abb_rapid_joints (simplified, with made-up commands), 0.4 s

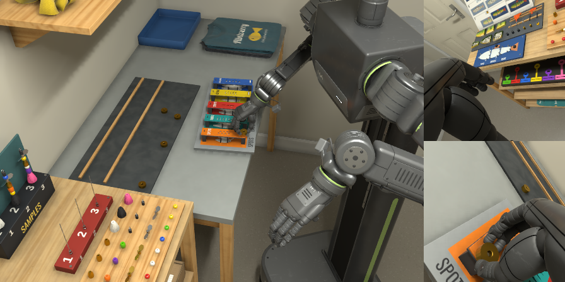R joints -45 42 -7 132 -3 -49 46, 271 -267 887, 0 0 -100, 100 -4 0, 18, tips 15 23 104, 20 54 105, 5 54 105, -8 34 53, -17 33 48. L joints 116 104 -101 136 -109 77 -137, 380 390 1207, 0 0 -100, -99 -17 0, 81, tips 13 10 103, 18 -89 104, 3 -90 105, -11 -90 102, -24 -88 86. Torso joints 874. Base. Camera 668 915 1963, -17 -72 -67, -97 25 -2
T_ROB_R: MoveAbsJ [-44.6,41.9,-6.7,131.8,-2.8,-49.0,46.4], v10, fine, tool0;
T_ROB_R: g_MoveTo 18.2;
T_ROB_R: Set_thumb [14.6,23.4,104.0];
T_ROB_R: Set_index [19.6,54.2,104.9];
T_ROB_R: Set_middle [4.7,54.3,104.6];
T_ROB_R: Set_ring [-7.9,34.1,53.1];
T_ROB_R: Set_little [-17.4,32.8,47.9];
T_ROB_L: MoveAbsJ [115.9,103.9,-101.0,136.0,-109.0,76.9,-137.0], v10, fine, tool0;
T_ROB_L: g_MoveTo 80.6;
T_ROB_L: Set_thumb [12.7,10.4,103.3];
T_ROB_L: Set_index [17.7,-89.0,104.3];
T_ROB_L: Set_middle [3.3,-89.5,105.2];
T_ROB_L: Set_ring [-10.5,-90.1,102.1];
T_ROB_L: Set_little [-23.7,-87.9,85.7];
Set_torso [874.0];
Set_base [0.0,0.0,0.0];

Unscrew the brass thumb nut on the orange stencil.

T_ROB_R: MoveAbsJ [-28.9,76.8,-28.3,124.2,25.0,-18.6,20.5], v400, fine, tool0;
T_ROB_R: g_MoveTo 2.6;
T_ROB_R: Set_thumb [13.2,35.9,100.5];
T_ROB_R: Set_index [18.6,47.8,103.3];
T_ROB_R: Set_middle [5.3,47.8,102.7];
T_ROB_R: Set_ring [-8.3,34.0,50.1];
T_ROB_R: Set_little [-17.4,32.8,45.1];
T_ROB_L: MoveAbsJ [115.9,103.9,-101.1,135.8,-109.0,76.8,-137.3], v10, fine, tool0;
